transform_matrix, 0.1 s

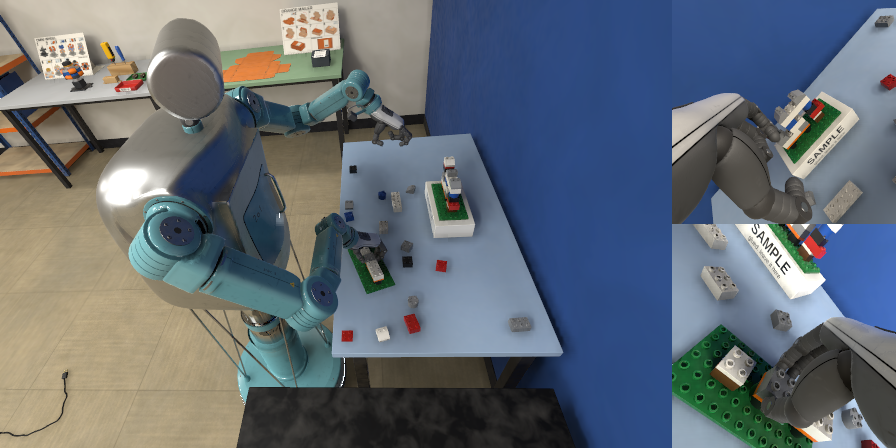R 370 103 47, 2 1 -100, 95 33 3, 27, tips 14 26 124, 21 67 125, 4 68 125. L 452 360 290, -1 0 -100, -99 15 1, 31, tips 16 -15 107, 16 -79 108, 6 -44 74. Base. Camera 402 -613 926, -12 70 -70, 99 6 -11
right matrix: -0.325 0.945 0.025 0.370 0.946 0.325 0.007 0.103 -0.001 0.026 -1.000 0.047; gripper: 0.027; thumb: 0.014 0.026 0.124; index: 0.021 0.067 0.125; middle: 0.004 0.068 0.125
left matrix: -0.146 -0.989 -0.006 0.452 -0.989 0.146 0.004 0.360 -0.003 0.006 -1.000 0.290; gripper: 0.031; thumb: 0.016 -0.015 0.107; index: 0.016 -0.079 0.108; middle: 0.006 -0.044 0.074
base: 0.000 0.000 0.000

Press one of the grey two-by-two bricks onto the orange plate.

right matrix: -0.326 0.945 0.023 0.369 0.945 0.326 0.005 0.103 -0.002 0.024 -1.000 0.047; gripper: 0.032; thumb: 0.014 0.022 0.124; index: 0.021 0.070 0.125; middle: 0.004 0.070 0.125
left matrix: -0.146 -0.989 -0.006 0.453 -0.989 0.146 0.004 0.360 -0.003 0.006 -1.000 0.290; thumb: 0.015 -0.015 0.107; index: 0.016 -0.078 0.108
